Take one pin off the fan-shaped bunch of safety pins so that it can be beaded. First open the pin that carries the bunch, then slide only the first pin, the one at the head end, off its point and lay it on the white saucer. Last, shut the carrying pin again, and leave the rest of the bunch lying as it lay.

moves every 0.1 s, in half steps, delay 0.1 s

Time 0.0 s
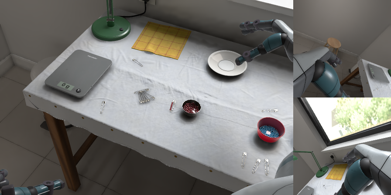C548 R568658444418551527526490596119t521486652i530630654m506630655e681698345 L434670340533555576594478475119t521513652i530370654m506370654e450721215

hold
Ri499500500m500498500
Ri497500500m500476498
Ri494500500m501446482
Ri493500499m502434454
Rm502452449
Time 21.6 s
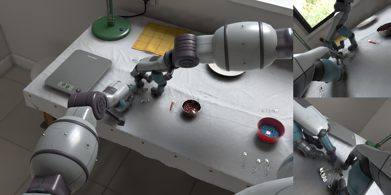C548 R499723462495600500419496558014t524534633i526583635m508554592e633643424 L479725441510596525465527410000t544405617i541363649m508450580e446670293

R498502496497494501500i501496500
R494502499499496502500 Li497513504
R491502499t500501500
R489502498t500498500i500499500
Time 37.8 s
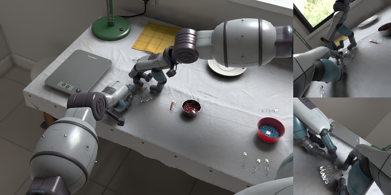C548 R498722462496600498412497548012t524535633i526581635m509554593e632643424 L478725441510596525466527410000t544405617i540365650m508450580e446671293

L498516499i499512504
R499504502 Li499511504
Li499512504
R501504503 Li499511503
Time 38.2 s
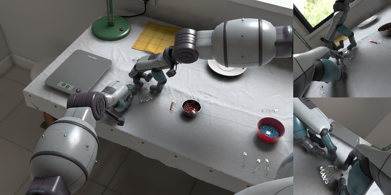C548 R498722462496600498412497548012t524535633i526581635m509554593e632643424 L478724441510596525466527410000t544405617i541365650m508450580e446671293

Li498510503
R499504502 Li498509503
L500516500
R499504502
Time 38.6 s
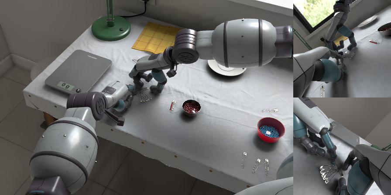C548 R499723462496600498412497548012t524535633i526581635m509554593e632643424 L478724441510596525466527410000t544405617i541366650m508450580e446671293

Li498508503
R499504502 Li498507503
hold
Li498506502
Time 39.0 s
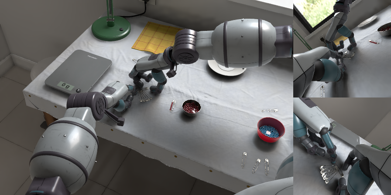C548 R499723462496600498412497548012t524535633i526581635m509554593e632643424 L478724441510596525465527410000t544405617i540366651m508450580e446671293

hold
Li498506502
Li498505501
R499504502
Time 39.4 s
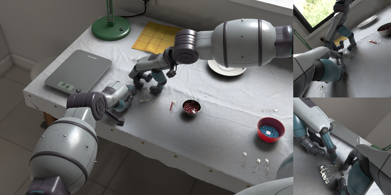C548 R499723462496600498412497548012t524535633i526581635m509554593e632643424 L478724441510596525465527410000t544405617i540366651m508450580e446671293

Li499505501
R501506503 Li499505502
hold
hold
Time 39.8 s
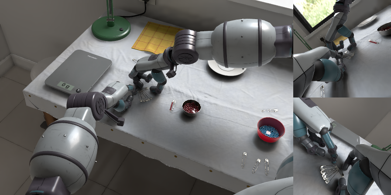C548 R499723462496600498412497548012t524535633i526581635m509554593e632643424 L478725441510596525465527410000t544405617i540365649m508450580e446671293

Ri499500500
hold
hold
R497502501t499502500i500498500 L499516502
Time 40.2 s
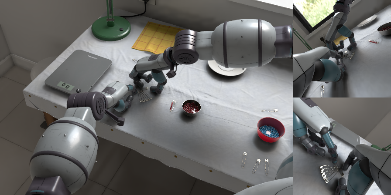C548 R499723462496600498412497548012t524536633i526581635m509554593e632643424 L478725441510596525465527410000t544405617i540363649m508450580e446670293

R493504500500498500500t499500500i500499500
R489504498500496500500t500504499i501496499m500500498 Li499508503
R489504498t501508497i501492497m500499496 L500514500
R489504498t502511496i502490496 Li500509504
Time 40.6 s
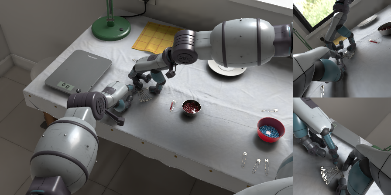C548 R497723462496600499412497547010t524537633i526580635m509554592e631641425 L478725441510596525466527410000t544405617i539362649m508450580e446671293

R489502498t501509497m500500496 Li500510504
R488502497t500505499i500497499m500500496
R489504496t500500501i500501501m500500496 Li500509503
R489504496t499498502i499502502m500500496 Li500509503
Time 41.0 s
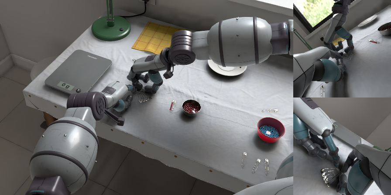C548 R496724462496600498412497547000t525545631i527572632m509554587e628639426 L478725441510596525466527410000t544405617i540362649m508450580e446671293

R489502496t499497502i499503502m500500496 Li500510503
R489504498t500499501i500500501m500501498
Rt500495502i500503501m500500508 Li500511503
R499502502t500494502m500500508 L500516500
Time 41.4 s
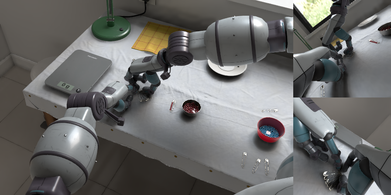C548 R493724461496600498412497547001t524543632i527574634m509554582e626636427 L478725441510596525466527410000t544405617i540363649m508450580e446671293

Rt500493502i499504501m500501508
R501504503m500501504 Li500510504
Ri500501500
hold
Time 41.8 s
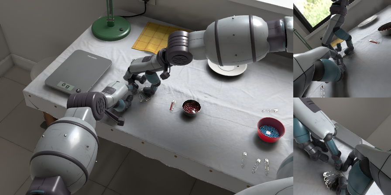C548 R493723461496600498412497547007t524538633i526578635m509555592e626636427 L478725441510596525466527410000t544405617i541364649m508450580e446671293

Rt500498502i500499500
Rt500503501i500497500
Rt500505500i500495500 Li499511503
R499506502
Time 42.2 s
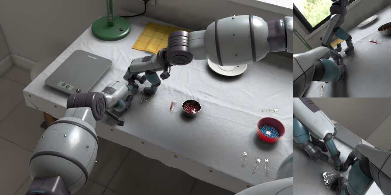C548 R493723461496600498412497547007t524538633i526577635m509555593e626636427 L478725441510596525466527410000t544405617i541364650m508450580e446671293

R498504503t500503500i501495500 Li498510503
Ri501495500
R498504503t500502500
R496504502t500503500i500495500 Li498508503
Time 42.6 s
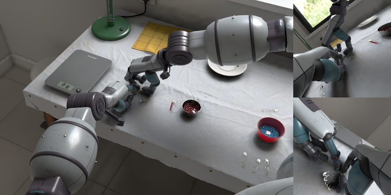C548 R493723461496600498412497547000t524543633i527571635m509555593e626636427 L478725441510596525466527410000t544405617i541366650m508450580e446671293

Rt500500499i500499499 Li498507503
Rt500501499i500498498m500500498 Li497507503
Rt500503499i501497499m500500496 Li497507502
Li497507502
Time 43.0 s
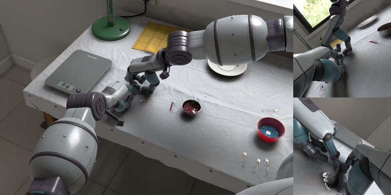C548 R493723461496600498412497547000t525544632i527569635m509555593e625636427 L478725441510596525465527410000t544405617i541365650m508450580e446671293

Rm500500497 Li498506502
L499516502
hold
Li498506502
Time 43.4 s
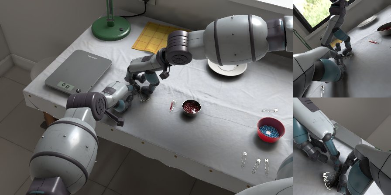C548 R493723461496600498412497547000t525545633i528568635m509555588e625636427 L478725441510596525465527410000t544405617i540365650m508450580e446671293

hold
hold
R499504502498492499500 Li498505502
R499504502498478499500
R497504501500476500500t500503499i500496498m500500499 Li499505502
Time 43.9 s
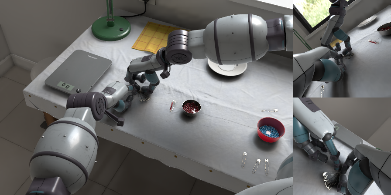C548 R493723461496600498410497543000t525545633i528568635m509555588e625636427 L478725441510596525465527410000t544405617i540364650m508450580e446671293

Rt500504499m500500498
Rt500504498i501495497
R500504500
Rt500505498i501494497m500500498
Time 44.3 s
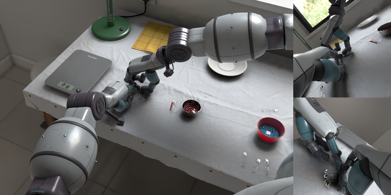C548 R493723461496600498407497536000t525546633i528567635m509555586e625635427 L478725441510596525466527410000t544405617i539362649m508450580e446671293

R500504500 Li500508503
Rt500506498i501493497m500500498 Li500509503
L500516500
Rt500507497i502492496m500500498 Li500510503
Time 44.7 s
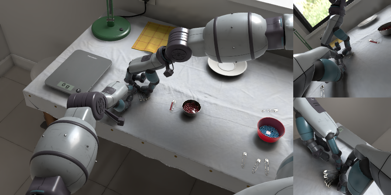C548 R493723461496600498407497536000t525547633i527567636m509555584e625635427 L478725441510596525466527410000t544405617i540362649m508450580e446671293

R500504500498500496500t499504498i501494497
R499504502496500491500t499503499i501496498
R497504501495498485500m500500501 Li500510503
R497504501495498485500
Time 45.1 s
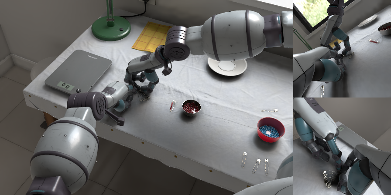C548 R493723461500600496407501536000t525547633i528567636m509555583e623633428 L478725441510596525466527410000t544405617i540362649m508450580e446671293

R497504501496500491500i501495498 Li500511504
Rt500504498m500500499
R500504500499500497500i501494497m500500497 L501514498
hold
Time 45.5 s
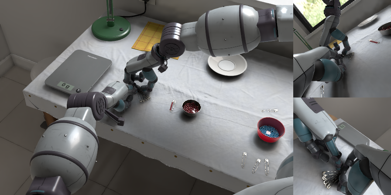C548 R493723461505600494407507536000t525547634i528567636m509555583e618629429 L478725441510596525466527410000t544405617i540363649m508450580e446671293

Rm500501497 Li500512504
R499502502500500500500i501495498
Rm500501498
hold
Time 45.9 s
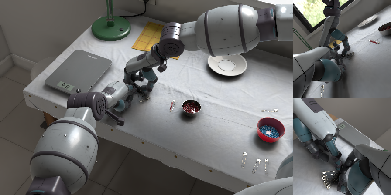C548 R493723461506600494407508536000t525547634i528566636m509556580e618628429 L478725441510596525466527410000t544405617i540363649m508450580e446671293

Li499512504
hold
hold
Li499513504
hold
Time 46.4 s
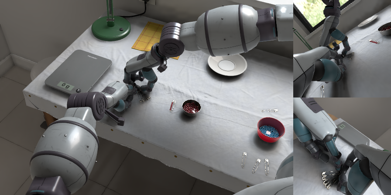C548 R493723461506600494407508536000t526547634i528566636m509556579e618628429 L478725441510596525466527410000t544405617i540363649m508450580e446671293

Rt499505497
Rt499502498i500498498m500499503
Rt499497499i499505499m500500507
Rt499493500i499510499m500497511 Li500512504
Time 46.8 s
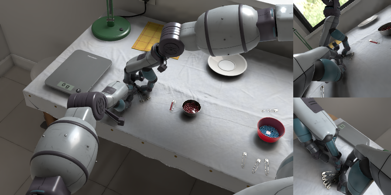C548 R493723461506600494407508536000t525547634i528566636m509556579e618628429 L478725441510596525466527410000t544405617i540364649m508450580e446671293

Rt499492500i499511500m500498510
Rt499494500m499500507
Rt499498500
Li499511504
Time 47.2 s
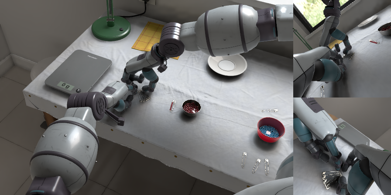C548 R493723461506600494407508536006t524539633i527577635m509553591e618628429 L478725441510596525466527410000t544405617i540365650m508450580e446671293

Rt500501500
Ri499500501
hold
hold
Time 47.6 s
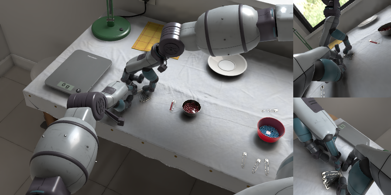C548 R493723461506600494407508536007t524539633i526578635m508555593e618628429 L478724441510596525466527410000t544405617i541365650m508450580e446671293

R502502501
R502490501
R503476502 L500518500i499510503
R511470504501502503500
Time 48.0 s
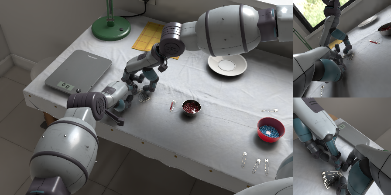C548 R493722461506600494407508536007t524539633i526578636m508555593e619629429 L478724441510596525466527410000t544405617i541365650m508450580e446671293

R526478506503504507500 L500516500
R534486509504506509500
R538488511504506509500i500499499 Li498510503
R538488511502506508500
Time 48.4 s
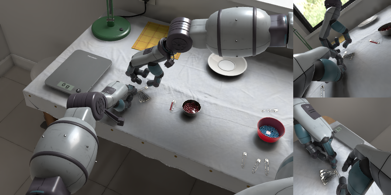C548 R497717462501600496408503538007t524539633i526578636m508555593e629639426 L478724441510596525466527410000t544405617i540365650m508450580e446671293

R536490510503506507500
R524494507502504504500 Li499509503
hold
R499504502500500500500 L498516499
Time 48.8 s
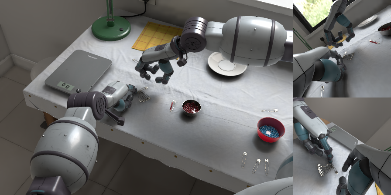C548 R504714464496600498409497542006t524539633i526577635m508555593e639653420 L478724441510596525466527410000t544405617i540364650m508450580e446671293

hold
Li500509503
R499502502
L498518499491500507500
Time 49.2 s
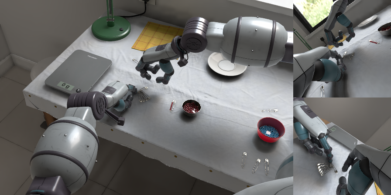C548 R504714464496600498409497542006t524539633i526577635m508555593e639653420 L478725441510596525466527410000t544405617i540364650m508450580e446671293

L498520499489502507500
L501520498
hold
Li500512504
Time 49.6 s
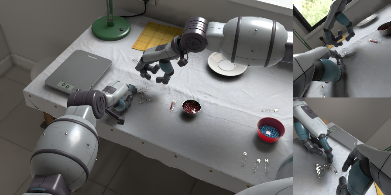C548 R504714464496600498409497542006t524539633i526577635m508555593e639653420 L478725441509597524465525410000t544405617i540362649m508450580e446670294

R499502502 L498522499
Li500513505
Li500514505
hold
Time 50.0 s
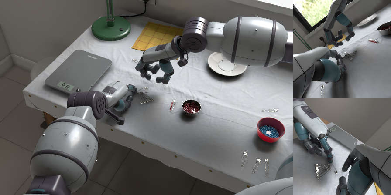C548 R504714464496600498409497542006t524539633i526577635m508555593e639653420 L478725441509597524465526410000t544405617i540361649m508450580e446670293

Li500515505
hold
Li500516505
R499504502500498500500 L501522498
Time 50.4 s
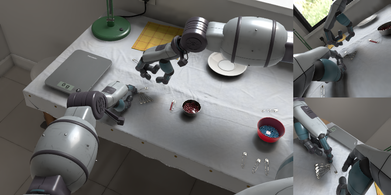C548 R504714464496600498409497542006t524539633i526577635m508555593e639653420 L478725441510597524465526410000t544405617i540362649m508450580e446670293

R498504496499486502500 Li500516505
R498504492499472502500 Li500516505
R497506489501466503500 Li499517505
R497506489500464504500
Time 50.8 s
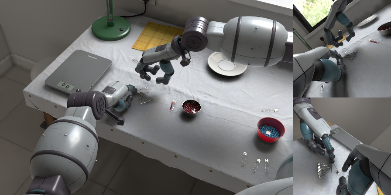C548 R504714462495600498405496532006t524539633i526577635m508555593e639653420 L478725441510597524465526410000t544405617i540362649m508450580e446670293

R497506489498464503500
R497506489498464503500 Li500517505
R495506488499464502500
R495506488499464502500
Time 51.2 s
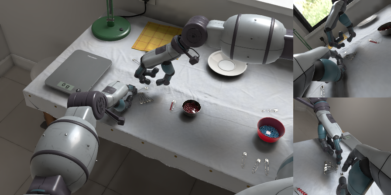C548 R504715459493600496400493506006t524539633i526577635m508555593e637652421 L478725441510597524465526410000t544405617i540363649m508450580e446670293

R497504489499464502500 Li499517505
R497508489498466503500
R496506491500466504500
R497508489498464503500 Li497514504
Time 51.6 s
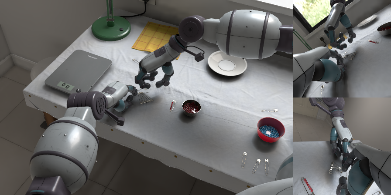C548 R503715456492600495402491480006t524539633i526577635m508555593e633647423 L478725441510596524465526410000t544405617i542366650m508450580e446671293

R497506489499464502500
R496504491499464502500e455432520
R496506491499464502500e452444518 Li497513504
R496508491499464502500e451454515
